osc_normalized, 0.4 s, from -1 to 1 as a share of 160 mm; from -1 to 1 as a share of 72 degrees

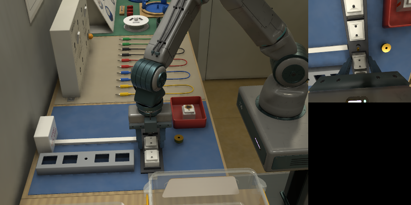R 513 207 27, -1 0 -100, -100 3 1, 50. Base. Camera 552 948 718, -5 -80 -60, -100 7 -1

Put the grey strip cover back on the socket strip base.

[0.008, 0.001, 0.122, 0.000, 0.000, -0.028, 0.10, 0.000, 0.000, 0.000]
